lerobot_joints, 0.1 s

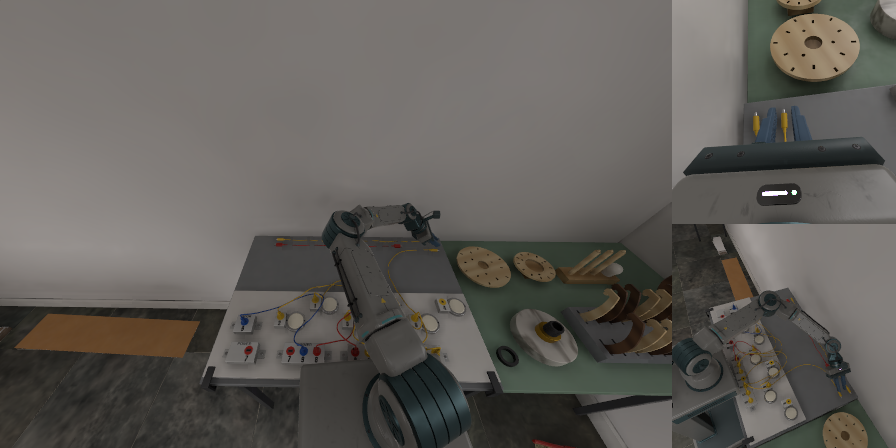R joints -20 84 -66 81 31 38 71, 611 -328 67, -9 -73 -68, -99 13 -1, 21. Torso joints 569. Base. Camera 6 144 784, 72 -5 -69, -7 -100 0
{"j1.pos": -19.5, "j2.pos": 84.0, "j3.pos": -66.4, "j4.pos": 81.4, "j5.pos": 31.4, "j6.pos": 37.8, "j7.pos": 70.6, "grip.pos": 19, "t1.pos": 568.8, "forward.pos": 0.0, "left.pos": 0.0, "turn_left.pos": 0.0}

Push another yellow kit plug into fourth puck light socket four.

{"j1.pos": -19.4, "j2.pos": 84.3, "j3.pos": -66.2, "j4.pos": 81.1, "j5.pos": 31.5, "j6.pos": 37.7, "j7.pos": 70.7, "grip.pos": 19, "t1.pos": 568.8, "forward.pos": 0.0, "left.pos": 0.0, "turn_left.pos": 0.0}
